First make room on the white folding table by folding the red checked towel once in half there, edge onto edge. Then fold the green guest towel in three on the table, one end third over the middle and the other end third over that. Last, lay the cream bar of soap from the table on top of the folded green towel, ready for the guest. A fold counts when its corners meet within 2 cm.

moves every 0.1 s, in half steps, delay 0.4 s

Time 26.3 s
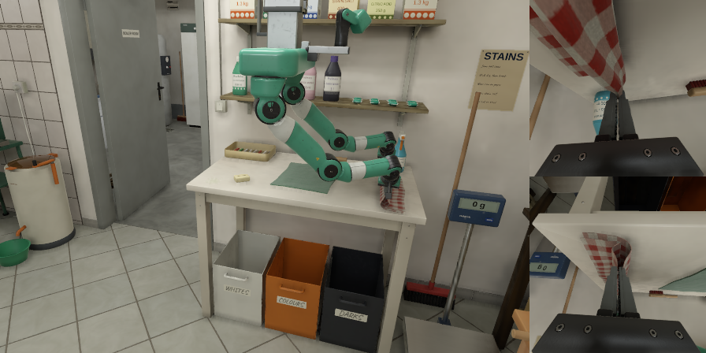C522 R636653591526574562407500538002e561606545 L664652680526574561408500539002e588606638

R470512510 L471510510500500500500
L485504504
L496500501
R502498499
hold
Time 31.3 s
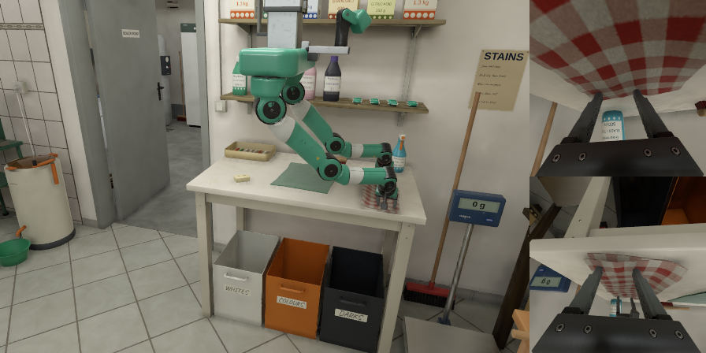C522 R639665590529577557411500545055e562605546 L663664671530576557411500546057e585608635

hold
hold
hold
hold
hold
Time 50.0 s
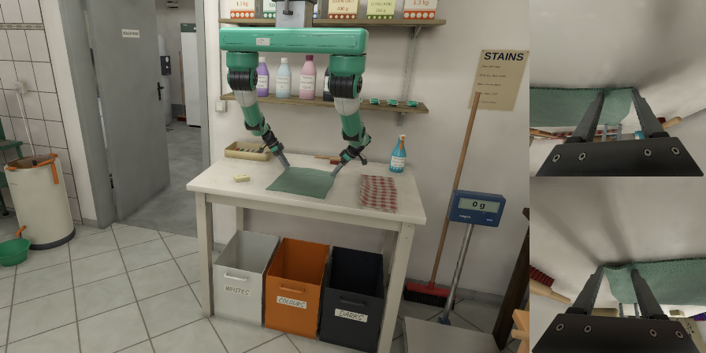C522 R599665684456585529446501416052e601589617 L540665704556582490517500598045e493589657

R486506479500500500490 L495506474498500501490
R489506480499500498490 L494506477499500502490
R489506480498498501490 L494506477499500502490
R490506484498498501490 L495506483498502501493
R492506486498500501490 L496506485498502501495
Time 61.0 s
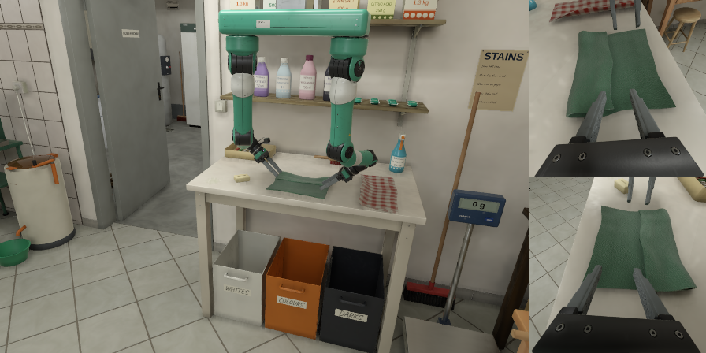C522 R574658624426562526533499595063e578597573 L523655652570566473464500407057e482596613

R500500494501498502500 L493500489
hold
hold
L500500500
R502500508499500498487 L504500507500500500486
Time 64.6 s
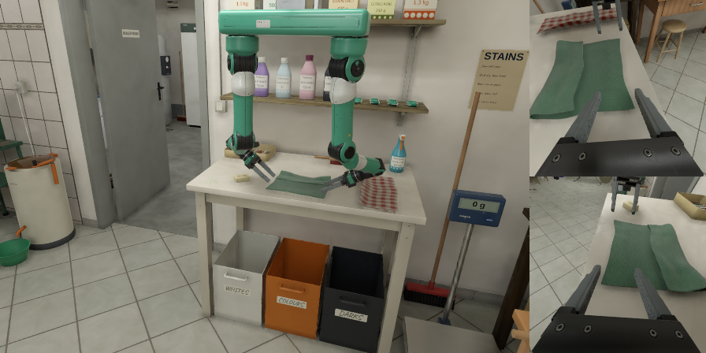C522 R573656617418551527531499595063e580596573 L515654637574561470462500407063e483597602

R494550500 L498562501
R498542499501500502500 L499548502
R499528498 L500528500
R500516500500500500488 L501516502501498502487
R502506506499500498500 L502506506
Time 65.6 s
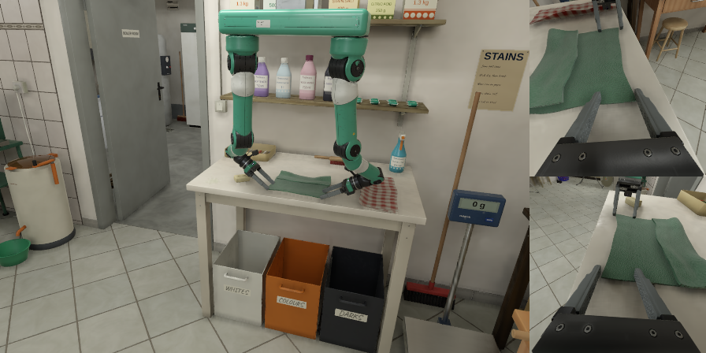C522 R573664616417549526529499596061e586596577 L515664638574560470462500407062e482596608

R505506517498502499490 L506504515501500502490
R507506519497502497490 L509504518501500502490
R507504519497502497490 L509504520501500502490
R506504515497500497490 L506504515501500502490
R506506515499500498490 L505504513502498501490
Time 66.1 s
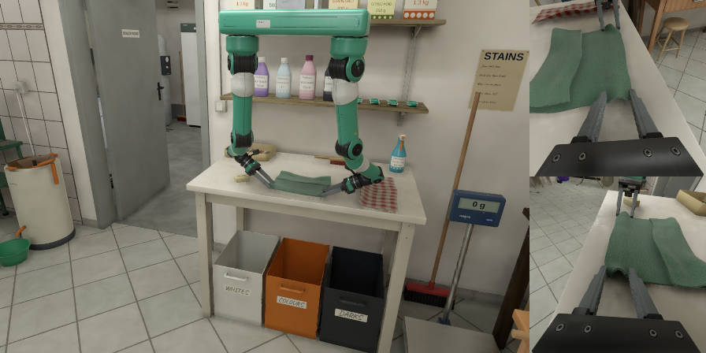C522 R573664619416549526529499596040e588595579 L516664641574560470462500407042e481596610

R502506508498500499490 L504504509502498501490
R501506504499502498491 L501504504500498500490
R501506504499502496491 L501504502500500500490
R501506502499500498491 L500504500501500502492
R499506498498500499495 L499504498501500502494
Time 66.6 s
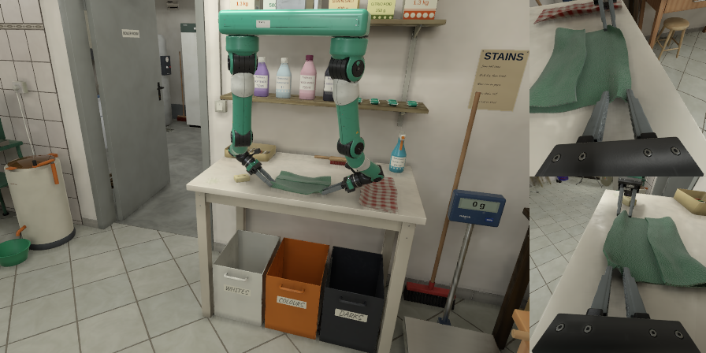C522 R575664623417549526529499596018e590595581 L517664644574560469462500408025e481596613

R499506498498500499495
R498506499497500497495
hold
hold
hold
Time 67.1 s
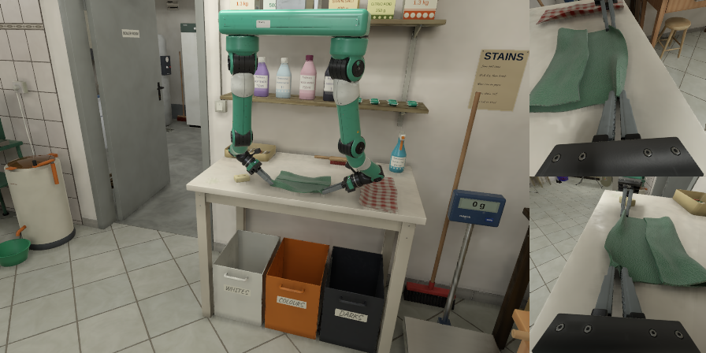C522 R575664624417549526529499596010e591594581 L518664645574560470462500407006e481596614

hold
R502494508476516504500 L504494507480482509500
R505484517454530512500 L506484515459466519500
R509476525436540517500 L509476525444452525500
R510472529432544518500 L510470529440448524490
R511472528432544518500 L510472530440446522500
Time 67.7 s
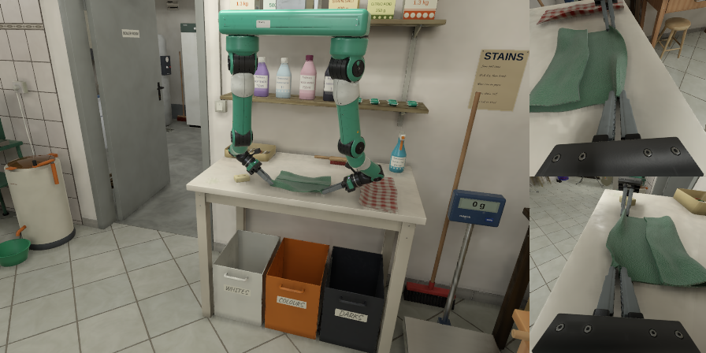C522 R575664624417549526529499596008e591594581 L518664645574560470462500407006e481596614

R510474529433546520500 L510474529440446522500
R510476530433546522500 L510476530440448522500
R510478530433546522500 L512478530438448523500
R510482529433546520500 L510480530438448523500
R510484529435546519500 L510484529437446521500
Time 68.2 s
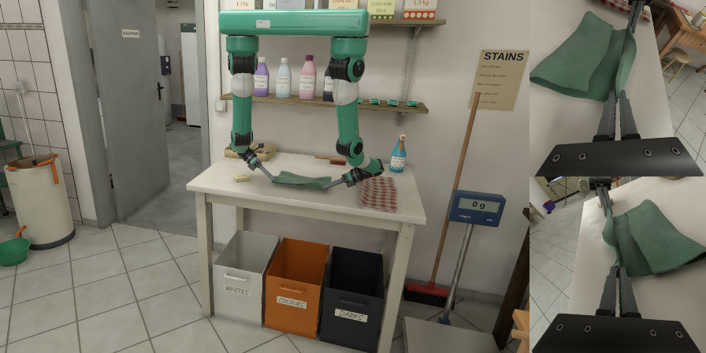C522 R577659629419552526552544573004e589595581 L520659650575560472499459409005e481596615

R510486529435546521500 L510486529439446520500
R510486530435546521500 L510488529439446520500
R512488530435548521500 L510488530437446521500
R512492530435548521500 L510492530437446521500
R511496528435548521500 L510496530437446521500
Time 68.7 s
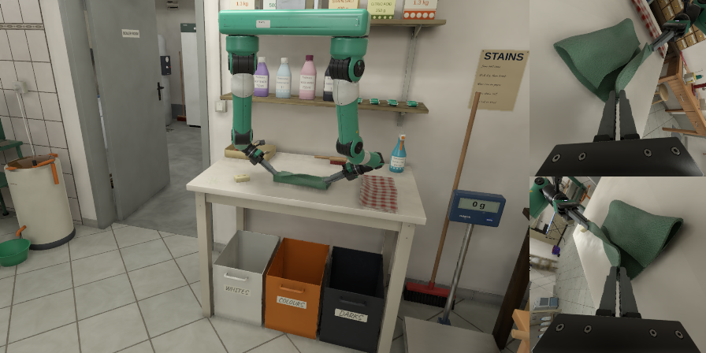C522 R579655634420553528560575528004e589595582 L522655656575560473535429439005e481596618

R511498528435548521500 L510498530439448518500
R513500528435548521490 L508500531439448518500
R514502529435550521500 L506500531437446519500
R513502528436550523500 L506504531437446521500
R514504529435550521500 L506504531437446521500
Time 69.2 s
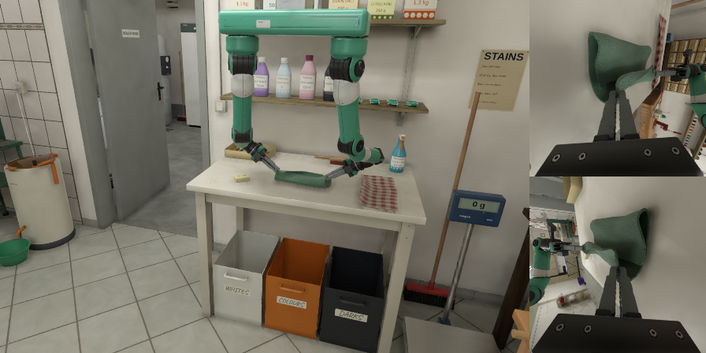C522 R581653641421555529546583470005e591594585 L524653662577559475560420494005e481595622

R513508528435550521500 L506508531437446519500
R516510529437550521500 L507510533437446519500
R515512527437550521500 L507512533436448517500
R516514529438550523500 L507514533436448517500
R513516528438552523500 L507514533436448517500
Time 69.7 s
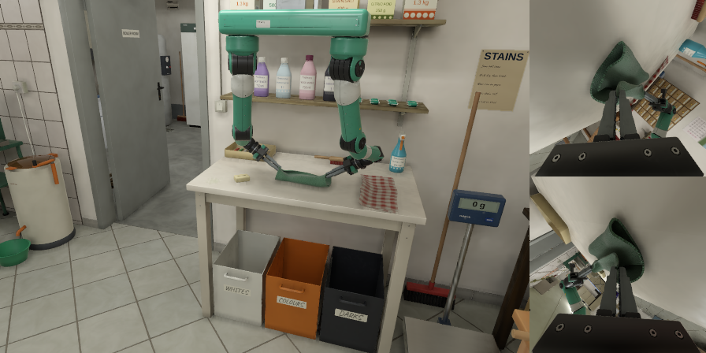C522 R583653647423556531514562423003e594592589 L527653668578558477560440552005e481593628

R514516529438552523500 L506516531436448517500
R513518528438552523500 L508518529436448517500
R513518528442548522500 L508518529440452516500
R509514518458534515500 L504512522457466511500
L501506512477482506500
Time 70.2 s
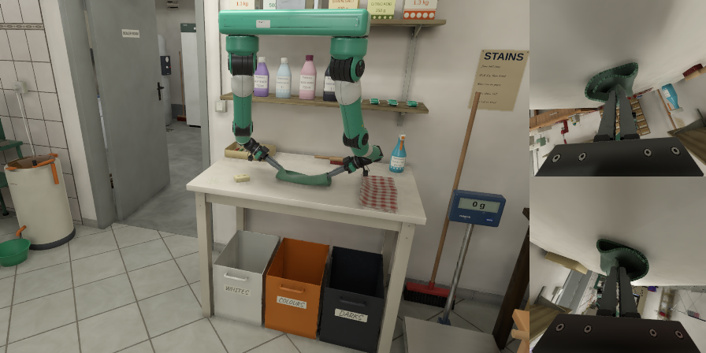C522 R585656654425558533470515406003e599589596 L529656675580557480534486593005e481590637

R503504503
R502502499498502499500
R502502501 L499502502
hold
hold
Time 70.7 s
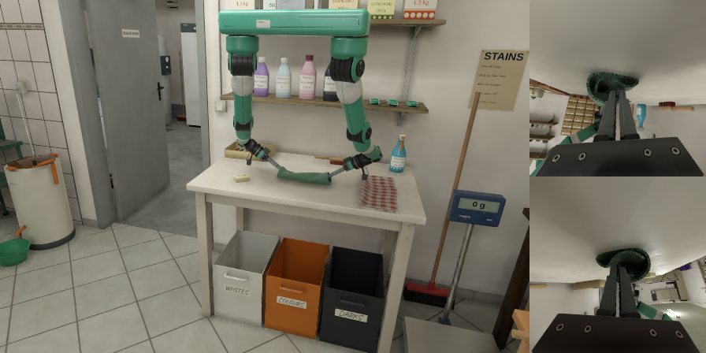C522 R587658658426559533447481417004e602585601 L530658679580557482508520598005e481586643

hold
R506498515498500494514 L504496515502500506514
R512494530497500490531 L509490533503500510530
R516490543496500486500 L514488544504500514500
R516492543497500488531 L516490545503500512539
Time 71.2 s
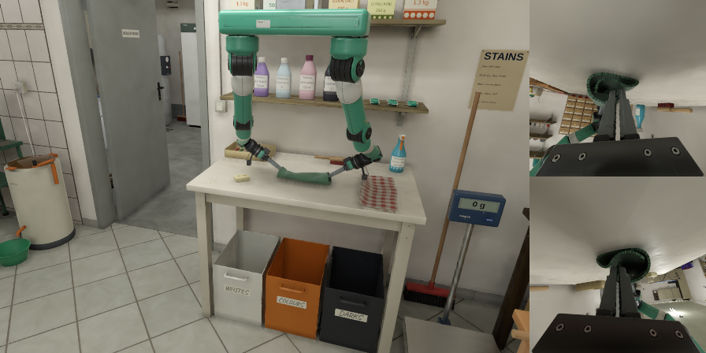C522 R587658658427559533446480418004e602585601 L530658679580557482508521598005e481586644

R512494538495500489500 L513496536503500510500
R512494532496500491510 L511494532503500510520
R519480516495500489500 L494482524503500512500
R529468499495500487509 L477468516504500514508
R536456487494500485500 L463458510504498515500
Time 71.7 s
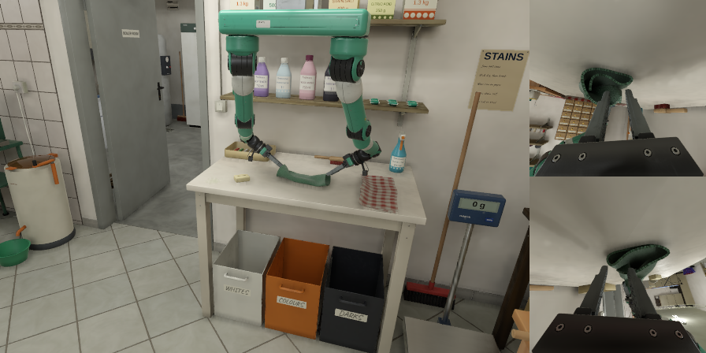C522 R589657664430564532445481419044e603583605 L532657685577562482507519598035e483584647

R537450482494500485500 L458450507505498517500
R537434482491500482500 L459434511504500522500
R535422483488500478500 L461422510505500526500
R526436489491500482500 L473436509503500520500
hold
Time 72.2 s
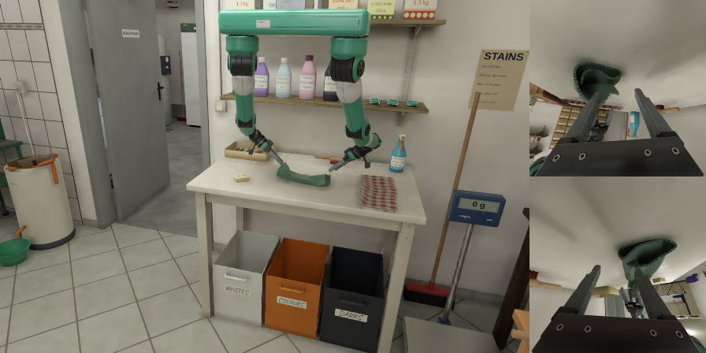C522 R594652667436571530443483419063e601584605 L530652690571569484505518598063e483585646

hold
hold
L500500500
R494500500500496500477 L501500498502504499476
R467506498505484497500 L515506486509516502500
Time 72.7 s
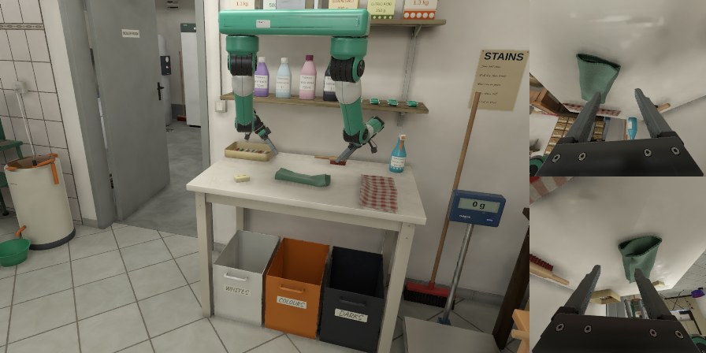C522 R601639664447581525441486420063e599587601 L523639692560579487502515599063e483588641

R435514496510472491460 L528514472515530502461
R416524495516464490468 L536524464519538503500
R418530495516466490473 L536530464519538503479
R430536494513470493500 L533534469515532502500
R445540494509478496500 L530538473511524501500
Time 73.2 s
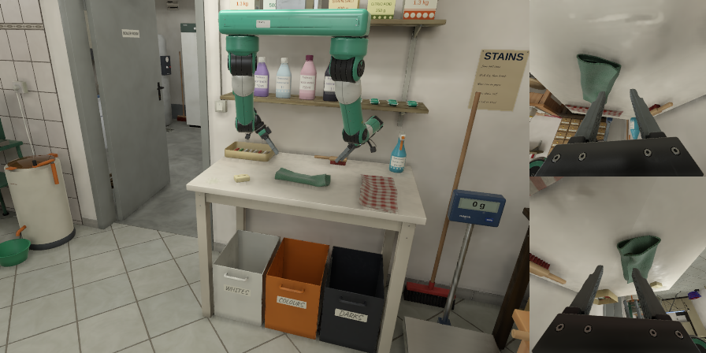C522 R598639664446581524445488417047e598587601 L524639691559580486507513599038e484588641

R461544494505484497500 L524542479508516500500
R476548494 L519546485506510500500
R488550495502496499500 L514552490
R497552497502500499503 L511554495
R509548496 L506550498
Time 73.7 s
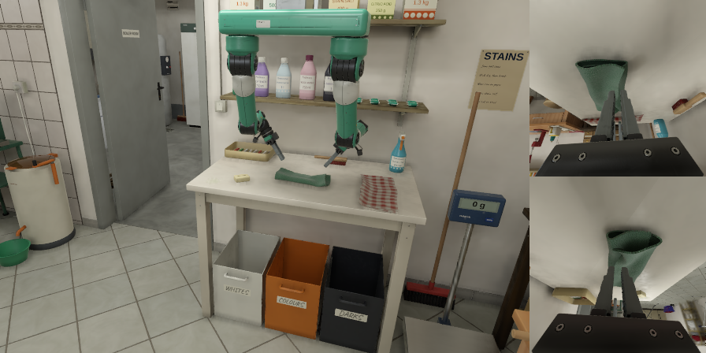C522 R582647663447582519465499407012e590590598 L532646684553582482530502595009e487589638

R521542492500500500497 L501544502
R523536494500500500500 L497540503
R524534496 L495536505
R526524495 L497526503
R528512495 L499510502500500500497
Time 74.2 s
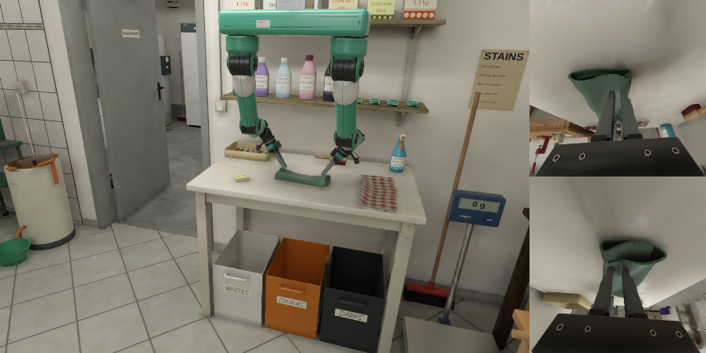C522 R581658662447582519467500406015e590590598 L534658682553583481533500594009e489589639

R521490494 L498488501
R514472496499500498509 L496468501500500500508
R512452497 L491450504
R518438497500500500537 L483436506500500500540
R538426494 L465424517500500500540
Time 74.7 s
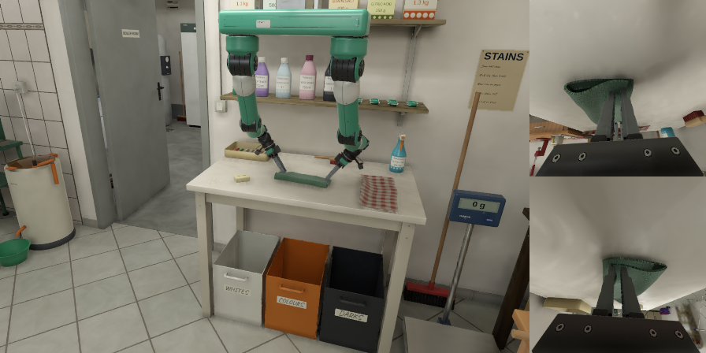C522 R587662660446582519467500406010e593588600 L534662683553583481533500594003e489587641

R550420495 L450420521500500500527
R542440495 L458440519
R522468498 L476468510
hold
hold
